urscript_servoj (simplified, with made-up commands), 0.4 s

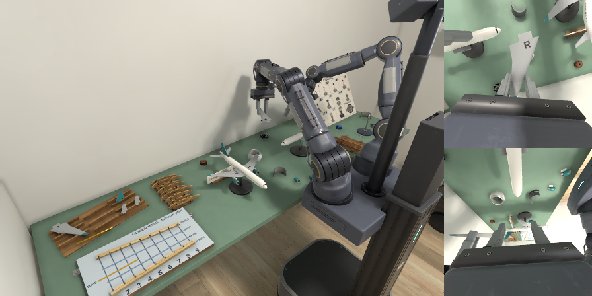R joints -11 24 9 101 16 51 98, 434 0 246, -2 60 -80, -100 -2 0, 55. L joints -22 54 -3 49 -18 95 4, 567 67 236, -16 9 -98, 33 94 3, 28. Torso joints 511. Base. Camera -390 985 848, 70 -48 -53, -58 -82 -1
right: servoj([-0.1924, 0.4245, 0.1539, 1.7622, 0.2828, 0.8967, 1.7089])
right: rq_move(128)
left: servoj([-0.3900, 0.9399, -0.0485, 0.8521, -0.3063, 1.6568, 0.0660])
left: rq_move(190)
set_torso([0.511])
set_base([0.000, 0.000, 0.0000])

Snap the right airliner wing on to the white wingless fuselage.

left: rq_move(204)
set_base([0.000, -0.012, -0.0001])
